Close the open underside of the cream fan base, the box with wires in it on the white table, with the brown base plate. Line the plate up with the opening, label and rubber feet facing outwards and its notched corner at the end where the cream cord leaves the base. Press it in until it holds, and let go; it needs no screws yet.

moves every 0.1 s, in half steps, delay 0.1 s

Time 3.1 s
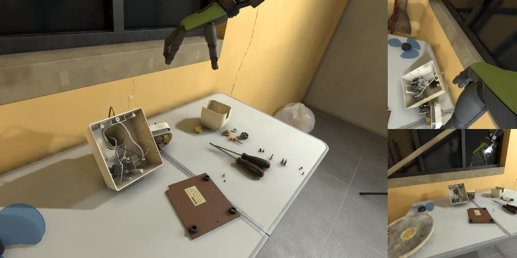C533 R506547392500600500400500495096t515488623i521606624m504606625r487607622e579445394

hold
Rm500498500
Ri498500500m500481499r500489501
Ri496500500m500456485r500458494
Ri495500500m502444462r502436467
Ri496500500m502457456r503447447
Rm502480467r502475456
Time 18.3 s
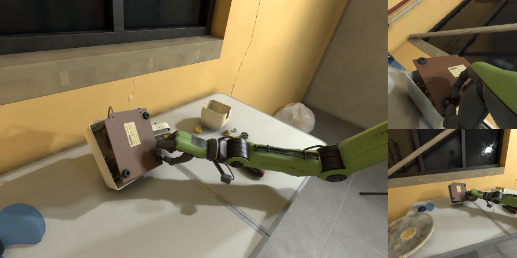C533 R492612375422562510437423491007t517531607i520561608m506545563r490543556e617600374

R495494497518504491500
R496496498517504489500t503515492
R496494498515502490500
R498496497517502492500
R496498498
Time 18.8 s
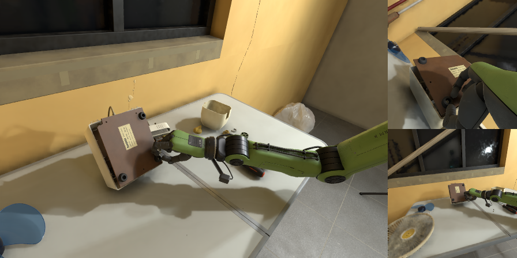C533 R491612375428566521431430482007t518531607i520561608m506545563r490543556e615600373

R496500501504500499500
R497504502
R498504504502500499500
R500502503500502497500
R501502502498502497500
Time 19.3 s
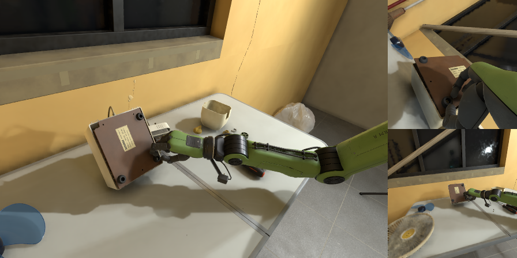C533 R490612375429566525429432479007t518531607i521561608m506545563r490543556e614600372

R503500500494502499500
R504500502494500502500
R502500503494500505500
R501500502494500505500t504515491i501485490
R500500500495500504500
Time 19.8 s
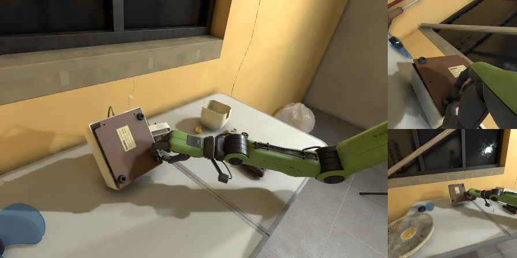C533 R490613376429567523429432482007t518531607i521561608m506545563r490543556e614600373

hold
Rt499511495i502490496
Ri501493498
Rt496497504i499502505m500498512r500497510
Rt497499503i499500504
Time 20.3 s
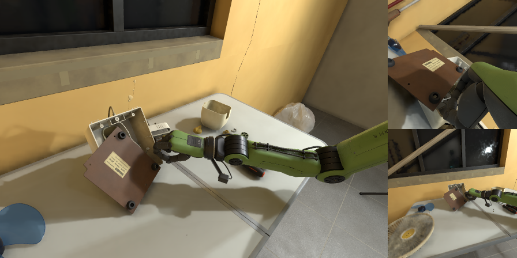C533 R490613376428566521430430483000t521540603i520551604m506545563r490543556e615600373

Rt498501502
Rt499504501
Rt500502499i500498499
Rt501506496i502493496m500500498r500501498
Rt501502498i501496498m500500497r500500497
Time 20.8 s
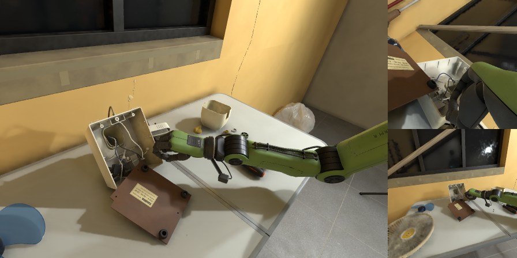C533 R490613376428566521430430483000t517540607i519552608m506543574r490540566e615600373

Rt500502499
R503496498500500500500t500499500i499500499
R509490493t500493502i499508500m500500501r500500501
R516484482502500496500t499485500i498518500m500500502r500500503
R523480472504500492500t499485500i497519500
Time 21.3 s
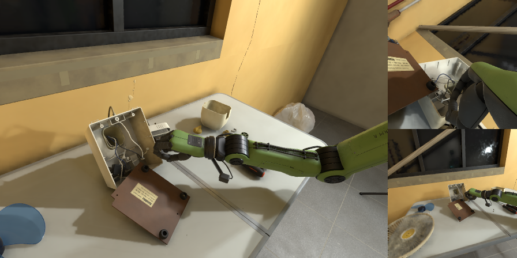C533 R491612375429567521430430483000t518539606i519553608m506543571r490540563e615600373

R527484466506500488500t499488501m500501502
R527488466509500485500t500494500i499505500
R527494466512500483500
R528498465512500480500t500499499
R528502465511498479500
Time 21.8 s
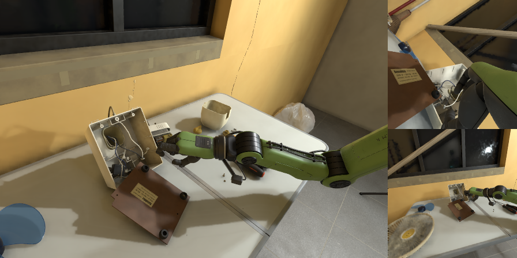C533 R497608368436572526423440479020t517522607i517571608m506544574r490540566e618602370

R528504465513498477500
R530508467514496476500
R531512465514494476500
R530518467513494477500
R528522471511494479500
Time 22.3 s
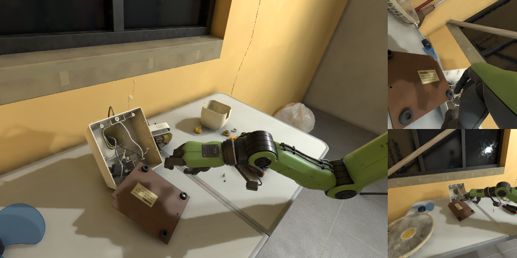C533 R506610360450580533414459471021t517522606i517571608m506544574r490540566e618605362

R521524478508494484500
R513524485504496489500
R507518492
R502508496500500497500
hold
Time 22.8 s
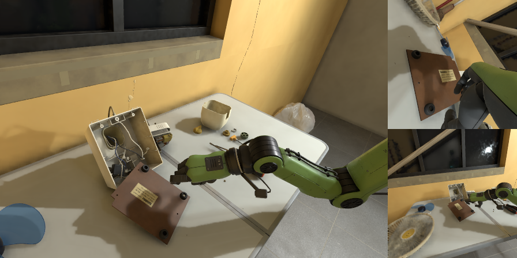C533 R511616355459584536411472465021t517522606i517571608m506544574r490540566e619606357

R500500500500500500500
R500500500
hold
R499508498
R499524498
R499540498
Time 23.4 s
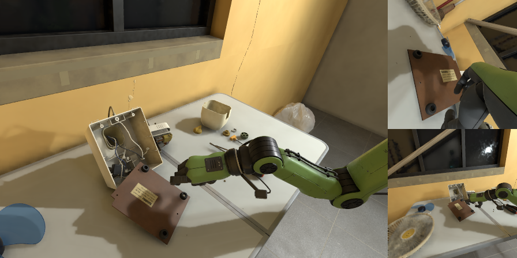C533 R510616355459584536411472465021t517522606i517571608m506544574r490540566e619606356

R500550500499498498500
R502546499
R502534499
R500518500
R500508500
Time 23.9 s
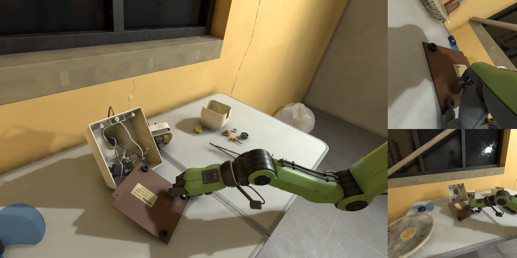C533 R511627355460585535411472464021t517522606i517571608m506544574r490540566e622607355

hold
R500504500500500500500
hold
Rt500501500
Rt500505500i500495500
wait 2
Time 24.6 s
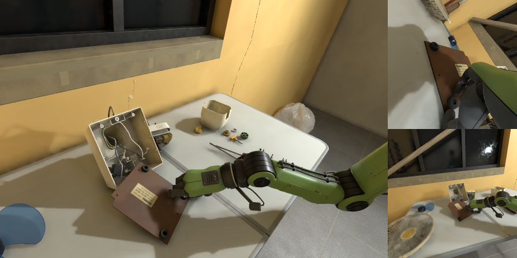C533 R510627355459584534411472464019t517523606i517571607m506544574r490540566e622607355

Ri500495501
Rt500501500
Rt501502500i501495501
Rt501503500i501495500
Rt500499500i501495500
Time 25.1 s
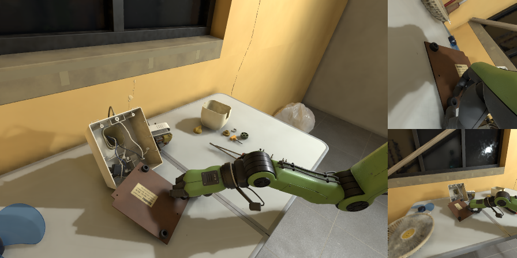C533 R510627354459584534411472464011t517528607i518564608m506544574r490540566e622607355

Ri501495500
Rt500500499i499500500
Rt501507498i501495498m500500499r500500499
Rt501513495i501490494m500500497r500500497
Rt502516493i503486492
Rm500500497r500500497
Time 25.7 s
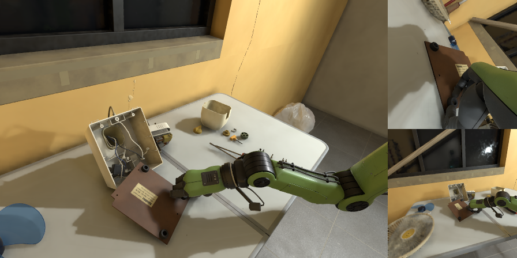C533 R510628354459584534411472464008t517529606i518561607m506544573r490540565e622607355

Rt502515493i503485492m500500497r500500497
Rm500500497
Rm500500497r500500497
hold
R498498501t500514493m500500497r500501497
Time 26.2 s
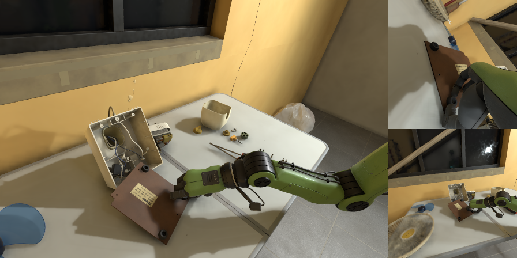C533 R511627354459584534411472464007t519530606i520561608m506544568r490540561e622607355

R498490501
R498480501
R498472501t500509495i500488494m500500497r500501498
R500466500t500505498i499491496
R500464500500502500500i499491495m500501498
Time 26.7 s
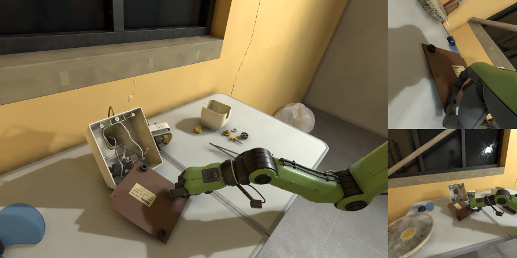C533 R510624354460585535411472464007t518531606i520562609m506544565r490541557e621607356

R501472502t501505497i501490494m500501499r500501499
R500484500t501507496i502489493
Rt501509496i502487493
Rt501510495i502486492
Rt501513494i503484491
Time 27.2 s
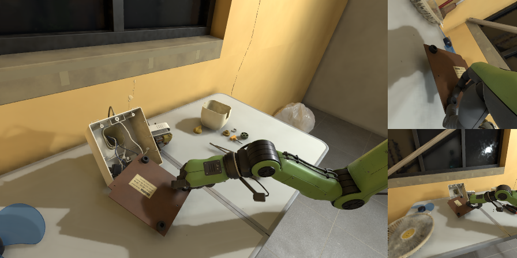C533 R510619355460585535411472465008t517531607i518562609m506545563r490543556e620606356

Rt502514493i504483490
R503500498498500501500
R508498497494502499500
R515498493490506497500
R521496488483510495500
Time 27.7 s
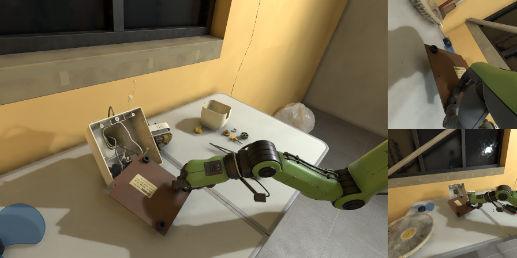C533 R511619354460585534410472466008t517531607i518562609m506545563r490543556e620607356

R526496485479512493500
R529494485478514492500
R530494487478514492500
R530494487478516492500
R529492485478516492500
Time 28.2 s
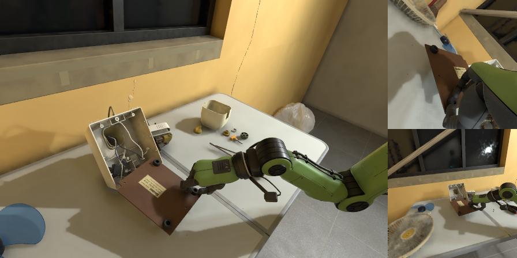C533 R518618351469592523406473480008t518531607i518562609m506545563r490543556e622607355

R529492485478516492500
R530494484479516493500
R532494485479516493500
R532494485479516493500
R530496487478518492500
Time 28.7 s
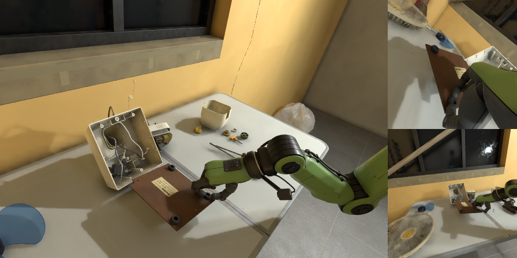C533 R526617346477597509403477499008t518531607i518562609m506545563r490543556e625608354

R531500488480518490500
R531502488481516492500
R530506489482516494500
R525510490485514494500
R519516492488512494500t500513493i504483489
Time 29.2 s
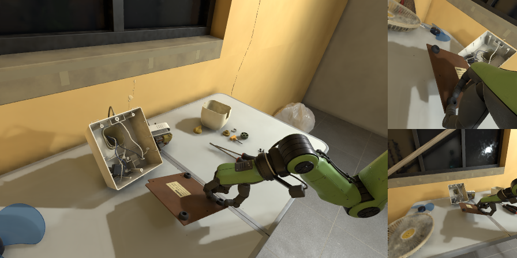C533 R534617343484599495402485517008t518531607i518562609m506545563r490543556e629609352

R515520493489508496500
R512522496492506496500
R508524497496504498500
R504526499497502500500
R504528499
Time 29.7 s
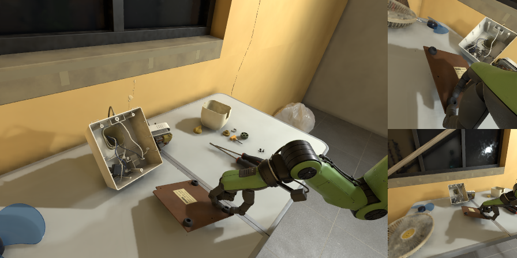C533 R538622341487598487404491525008t517531607i518562609m506545563r490543556e633609351

R503526500
R502524499
R502520499499500498500t501512494i503485490
Rt500507497i502488493r500501500
Rt500504498i502491494
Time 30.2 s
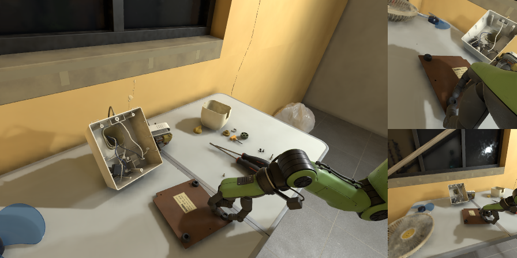C533 R538628341488598487404491525008t517531607i518562609m506545563r490543556e637609351

hold
hold
Rt500503499i501494497
Rt500501500i500499500
Rt500499500i500501500
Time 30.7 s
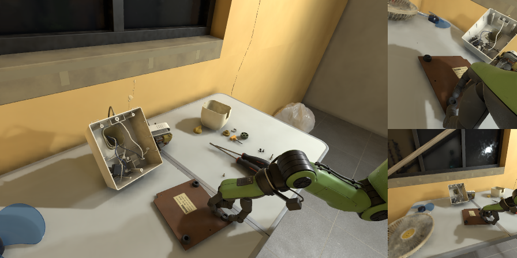C533 R539629341488598486404492525008t517530607i518562608m506545563r490544555e637609351

Rt500497500i500503500
Rt500496500i500504500
Rt499494500i499507500m500499502r500499502
Rt500494500i499508499m500499505r500498505
Rt500496499i499505499m500498507r500497506
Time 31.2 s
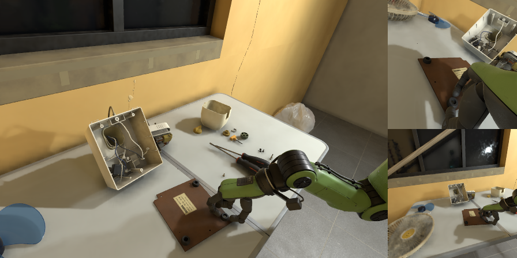C533 R539629341488598486404492525015t517526607i518566609m506545563r490543556e637609351

Rm500499507r500498507
Rm500500506r500499505
Rm500500504r500500504
Rm500500503r500500502
hold
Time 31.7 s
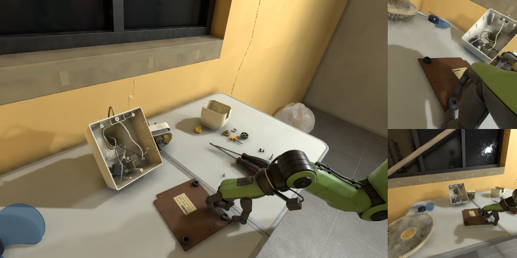C533 R539629341488598486404492525020t517522606i517571608m506543573r490541565e637609351

hold
R498500501500500497500
R497502500
R497502500501500494500
R499502498501500494500
R500500500501500494500
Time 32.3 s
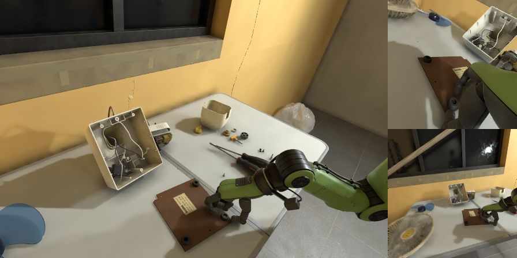C533 R538629341491599487403494525020t517522606i517571608m506543574r490540566e635609351

R500500500501500494500
R500500500501500494500
R499500498499500493500
R499502498501500494500
R500502500501500494500
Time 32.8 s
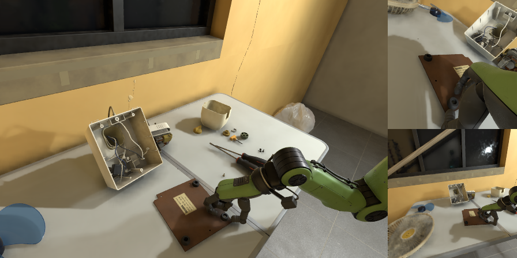C533 R538629341496599487403499525020t517522606i517571608m506543574r490540566e632609350

R502502499
hold
hold
hold
hold
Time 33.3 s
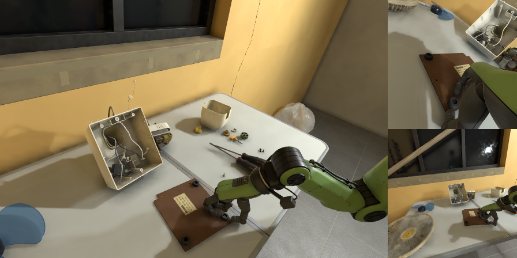C533 R539629340498599487403501525020t517522606i517571608m506543574r490540566e631609350

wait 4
Rt500505500i500495500
hold
hold
Ri501495500
Ri501495500
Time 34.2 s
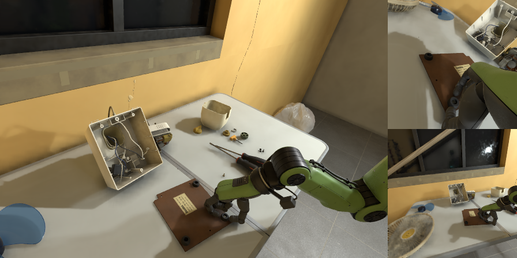C533 R539629340498599487403501525014t517527606i517567608m506543574r490540566e631609350

Rt501502500i501495500
Rt500503500i500495500
Rt500504500i500495500
Rt500499500i500499500
Rt501505498i501494497m500500498r500500499
Rt501511494i502489493m500500497r500500497
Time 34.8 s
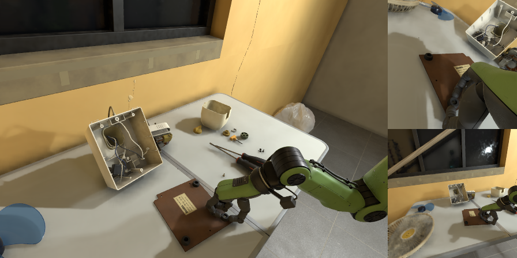C533 R539629340498599487403501525009t517528607i518561608m506543574r490540566e631609350

Rt502516493i503486492m500500497
Rt501514493m500500497r500500497
Rt501516493i503484491m500500497r500500497
Rm500500497
Rm500500497r500500497
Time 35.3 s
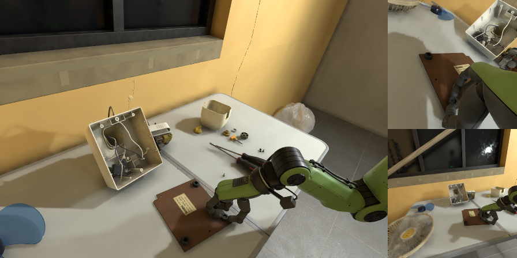C533 R539629340498599487403501525007t518530607i520561608m506543569r490541561e631609350

R500500500
R498494501t501515492m500500497r500501497
R498488501
R497480500m500500497r500501498
R499476498
